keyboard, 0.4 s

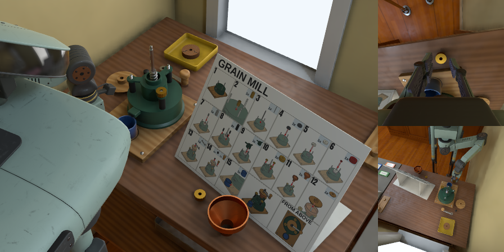R -256 958 860, 0 100 0, -69 0 72, 38. Base. Camera 1004, 0 73 68, 100 1 0

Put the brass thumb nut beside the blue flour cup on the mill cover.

> f19 s1
